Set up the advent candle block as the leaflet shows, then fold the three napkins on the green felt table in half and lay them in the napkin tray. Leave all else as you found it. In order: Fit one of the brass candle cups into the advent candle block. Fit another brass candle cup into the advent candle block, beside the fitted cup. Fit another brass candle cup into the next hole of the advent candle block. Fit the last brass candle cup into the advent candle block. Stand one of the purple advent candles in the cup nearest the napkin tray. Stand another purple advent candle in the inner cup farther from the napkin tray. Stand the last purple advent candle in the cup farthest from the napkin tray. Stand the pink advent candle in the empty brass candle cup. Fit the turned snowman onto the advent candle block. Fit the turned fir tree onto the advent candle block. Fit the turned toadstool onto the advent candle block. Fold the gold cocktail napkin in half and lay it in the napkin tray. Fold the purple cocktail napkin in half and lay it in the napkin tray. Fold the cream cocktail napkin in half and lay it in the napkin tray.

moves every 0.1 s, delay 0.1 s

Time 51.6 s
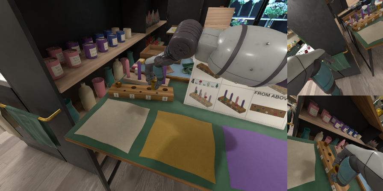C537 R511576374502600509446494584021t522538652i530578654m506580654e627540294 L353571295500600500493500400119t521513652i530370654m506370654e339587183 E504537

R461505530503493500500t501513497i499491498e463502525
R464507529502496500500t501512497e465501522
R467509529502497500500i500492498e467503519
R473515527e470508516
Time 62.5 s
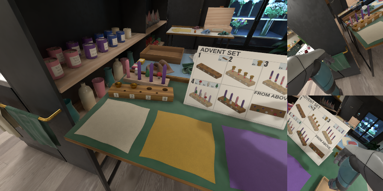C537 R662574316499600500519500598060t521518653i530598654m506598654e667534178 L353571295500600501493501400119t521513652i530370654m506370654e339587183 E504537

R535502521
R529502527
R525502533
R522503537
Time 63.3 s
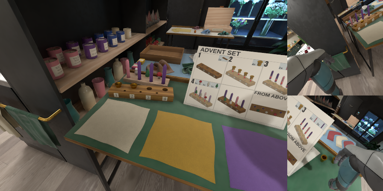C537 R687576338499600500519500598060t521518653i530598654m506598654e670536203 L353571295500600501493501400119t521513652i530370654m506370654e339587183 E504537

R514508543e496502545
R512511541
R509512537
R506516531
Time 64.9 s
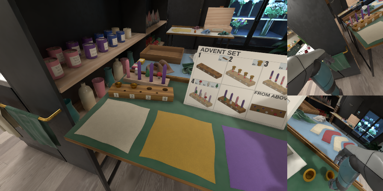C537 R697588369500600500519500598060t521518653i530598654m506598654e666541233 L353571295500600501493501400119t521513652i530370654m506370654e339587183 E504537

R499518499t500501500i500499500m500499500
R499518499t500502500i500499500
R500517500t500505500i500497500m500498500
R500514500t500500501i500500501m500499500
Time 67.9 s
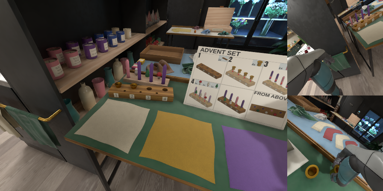C537 R696594368500600500519500598020t522537652i530575654m506579654e666542232 L353571296500600501493501400119t521513652i530370654m506370654e339587182 E504537

R498463480t500512497
R496466464
R493474452t500511497
R489480448i500493498
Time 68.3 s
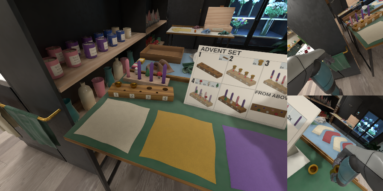C537 R695581360500600500519500598020t522537652i530576654m505579654e668538224 L353570295500600501493500400119t521513652i530370654m506370654e339587182 E504537

R484488448t500510497i500494498
R479491449
R476494449i499494498
R474495450t500511497
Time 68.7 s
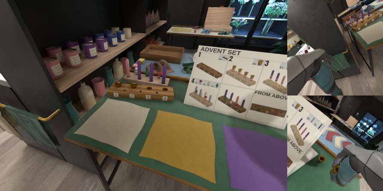C537 R688574338501600501520499598020t522537652i530576654m505579654e670536202 L353570295500600501493501400119t521513652i530370654m506370654e339587183 E504537

R471497455t500512497i499493498
R467498462499499501500t500513497
R461500471
R455501479499499501500e497501479
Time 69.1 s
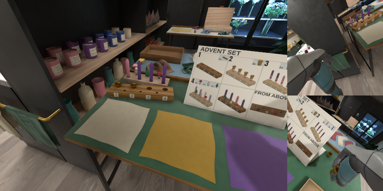C537 R676573320501600501519499598020t522537652i530576654m505579654e668534183 L353570295500600501493501400119t521513652i530370654m506370654e339587183 E504537

R447501487499499501500
R442500493t499511497
R440502498499498501500
R441500502
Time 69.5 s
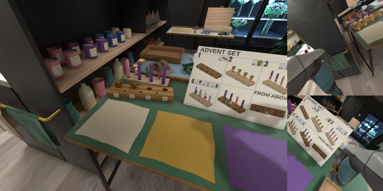C537 R657574316501600500518500598020t522537652i530576654m505579654e667534178 L353571295500600501493501400119t521513652i530370654m506370654e339587183 E504537

R443500505500497501500
R446500506
R448500507500497501500
R448500508499496500500
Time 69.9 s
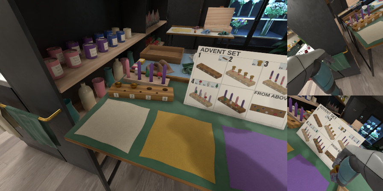C537 R631574318501600501515499599020t521537652i530576654m505580654e668534184 L353571295500600501493500400119t521513652i530370654m506370654e339587183 E504537

R448500510499495500500
R447500512500494501500
R447499514500493501500
R446499516500493500500
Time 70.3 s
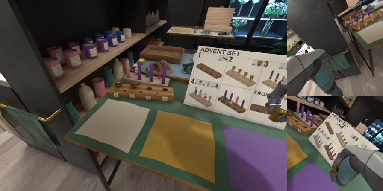C537 R610574322500600500508500600020t521537652i530576654m505580654e670535198 L353571295500600500493500400119t521513652i530370654m506370654e339587183 E504537

R447500518500492500500e497503552
R447500519500492501500e494501552
R449499521500492501500e492500552
R450500522500492500500e488502556
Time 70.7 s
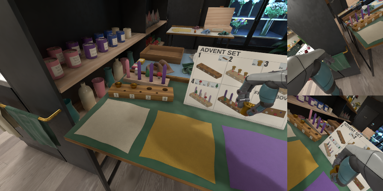C537 R589573330500600500497500600020t521537652i530576654m505580654e669536218 L353571295500600500493500400119t521513652i530370654m506370654e339587183 E504537

R453500525500492500500e486501554
R454500527500491500500
R456499530501491500500
R457501531501491500500
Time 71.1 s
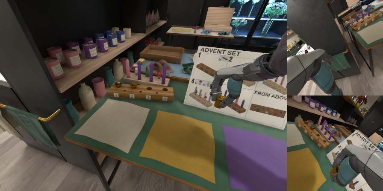C537 R570574341501600499485501599020t521537652i530576654m505580654e663537241 L353571295500600500493500400119t521513652i530370654m506370654e339587183 E504537

R457501533502491499500t499510497i500494498
R456501533503490498500e474501548
R455501534504488498500e472500546
R455502534505488497500e472501543
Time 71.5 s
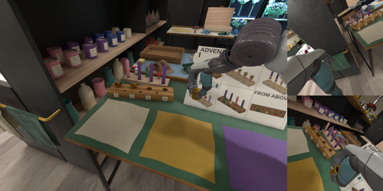C537 R552574354502600502472499596020t521537652i530575654m505579654e654539261 L353571295500600500493500400119t521513652i530370654m506370654e339587182 E504537

R455503535505488497500t500512497i499494498m501493497e468503543
R455503535505488497500e468502540
R457504534505489497500e466502538
R459505533505490497500e466503535
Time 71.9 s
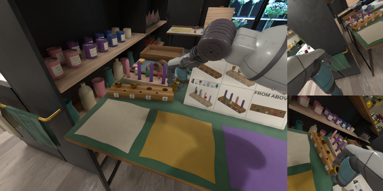C537 R534575369506600508456495590020t521537652i530575654m505579654e641539279 L353571295500600500493500400119t521513652i530370654m506370654e339587183 E504537

R460505533504492497500t500513497i500493498e467503532
R462506532504493498500e467503529
R465509531e468504526
R469511530502498500500
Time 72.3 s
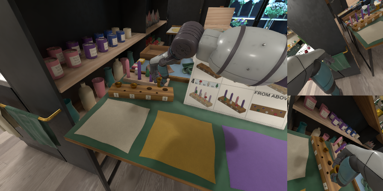C537 R518578382509599513446494584020t521537652i530575654m505579654e627540293 L353571295500600500493500400119t521513652i530370654m506370654e339587183 E504537

R477519528
R484525526
R490526521501500500500
R494520515t500512497i499494498
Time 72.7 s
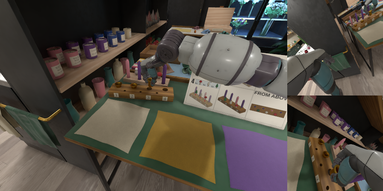C537 R509586394509599514445493583020t521537652i530575654m505579654e616544302 L353571295500600500493500400119t521513652i530370654m506370654e339587183 E504537

R498511508
hold
R501500500
hold
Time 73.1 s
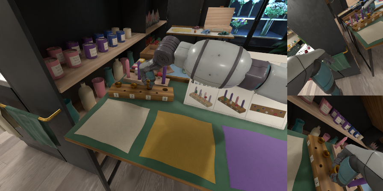C537 R508590397509599514445493583020t521537652i530575654m505579654e612547304 L353571295500600501493501400119t521513652i530370654m506370654e339587183 E504537

hold
R500501500
R500502499
R500502499
R500502499
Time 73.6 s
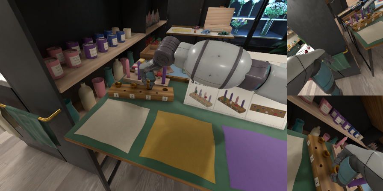C537 R508591397509599514445493583020t521537652i530575654m505579654e613547303 L353571295500600501493501400119t521513652i530370654m506370654e339587183 E504537

Re502497499
hold
hold
R500500500
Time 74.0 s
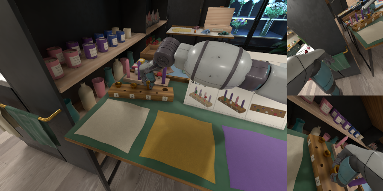C537 R508591396509599515445493583020t521537652i530575654m505579654e613547303 L353571295500600501493501400119t521513652i530370654m506370654e339587183 E504537

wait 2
R500501500
R500503500
R500504500
R500504500
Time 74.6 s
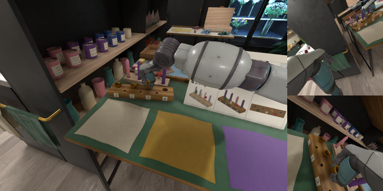C537 R508592396509599514445493583020t521537652i530575654m505579654e613547303 L353571295500600501493501400119t521513652i530370654m506370654e339587183 E504537

R500505500
R500505500
R500503500
R500501500t501512497i499495499
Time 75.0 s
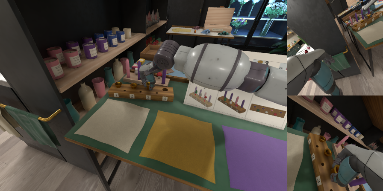C537 R508594396509599514445493583020t521537652i530575654m505579654e613548303 L353571295500600501493501400119t521513652i530370654m506370654e339587183 E504537

hold
hold
hold
Rt500506499i500497499m501496499
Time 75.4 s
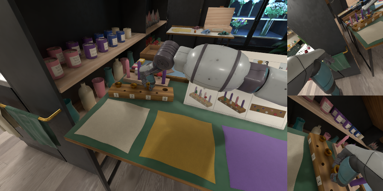C537 R508594397509599514445493583021t521537652i530576654m505579654e613548303 L353571295500600501493501400119t521513652i530370654m506370654e339587183 E504537

R500499500t499500500i501500500m500499500
Rt500499500i500501500m500501500
hold
Rt500500499i499501500m500501500
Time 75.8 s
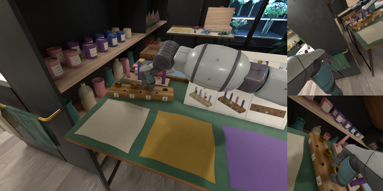C537 R508594397509599514445493583023t521535653i530576654m505580655e613548303 L353571295500600501493501400119t521513652i530370654m506370654e339587183 E504537

Rt500499500i500502500m500501500
Rt500495500i500506500m500505500
Rt500490500i500512500m500510499
Rt500485500i500514500m500512499
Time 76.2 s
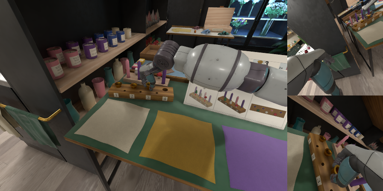C537 R508594397509599514445493583026t521534652i530578654m505582655e613548303 L353571295500600501493501400119t521513652i530370654m506370654e339587183 E504537

Rt500484500i500512500m501514499
Rt500493500m500506500
Rt500500501m500501501
hold
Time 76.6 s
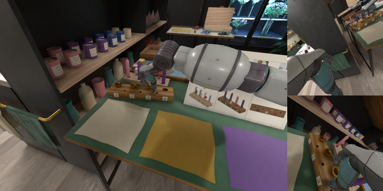C537 R508594397509599514445493583059t521517653i530594654m506598654e613548303 L353571295500600501493501400119t521513652i530370654m506370654e339587183 E504537

hold
Rm500499500
Rt500501500
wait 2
R500489500
R500478500
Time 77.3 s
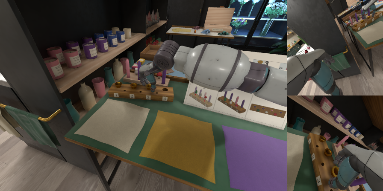C537 R508594397509599514445493583055t521520653i530595654m506596655e613548303 L353571295500600501493501400119t521513652i530370654m506370654e339587183 E504537

R500469500
R501470498i500501500e502483500
R506474491498502501500
R513479484497503502500t500499500m500501500
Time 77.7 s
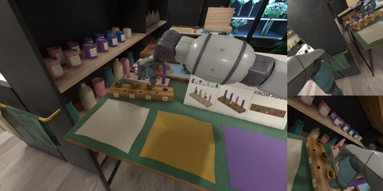C537 R508584396509599515445492583055t521520653i530595654m506596655e613543304 L353571295500600501493501400119t521513652i530370654m506370654e339587183 E504537

R522483473494505504500
R529485465493506505500i500501500
R535488460493508505500e536494473
R537491458493509504500t500499500m500501500
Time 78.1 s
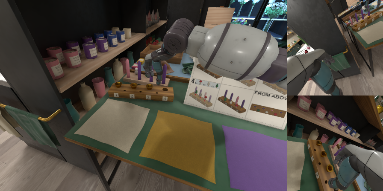C537 R515576386505600508451495587056t521520653i530596654m506596655e622540298 L353571295500600501493501400119t521513652i530370654m506370654e339587182 E504537

R537494460494508503500
R536497464496508502500
R536500469498508501500
R536500471498508500500e529496468
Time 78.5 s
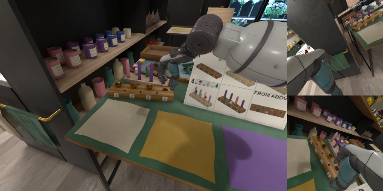C537 R530574370500600501461499592058t521519653i530597654m506597655e636540285 L353571295500600501493501400119t521513652i530370654m506370654e339587183 E504537

R537501472498508499500e527496468
R537500473499509499500e527496466
R538500474499509500500e526498464
R539500474500509500500
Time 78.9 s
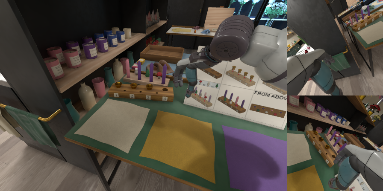C537 R542574359500600500471500596058t521519653i530597654m506597655e648539271 L353571295500600501493501400119t521513652i530370654m506370654e339587183 E504537

R540500475500509500500
R540501475499509500500
R539500476499508500500
R539500477499507500500
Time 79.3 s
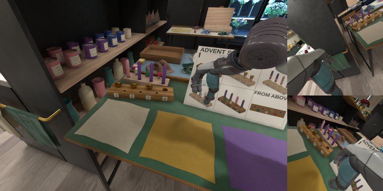C537 R560573348500600501485499599058t521519653i530597654m506597655e657539255 L353571295500600501493501400119t521513652i530370654m506370654e339587183 E504537

R539500478500507499500e517496458
R540500478500506499500e516494455
R540500478500505500500
R541500479499505500500
